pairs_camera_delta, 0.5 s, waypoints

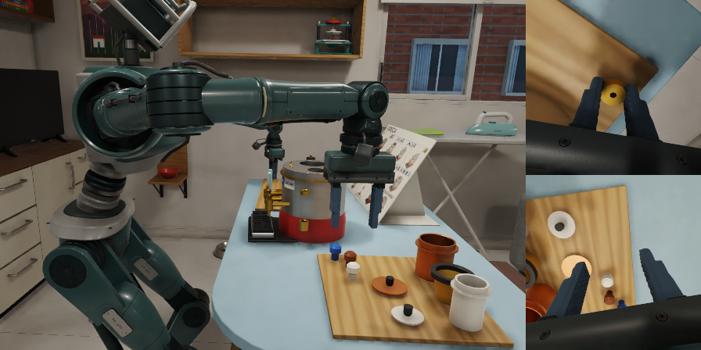R 161 80 688, -2 97 23, -100 -1 -5, 57. L 43 1 1663, -2 97 23, -28 -23 93, 25. Base. Camera 428, 2 -97 -24

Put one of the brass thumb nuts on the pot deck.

R: position x=+0 y=+0 z=+0 | L: position x=+47 y=-47 z=-167 rotation rx=+0.4 ry=-24.7 rz=-5.9 grip=-6 | base forward=+0 left=+0 turn_left=+0.0
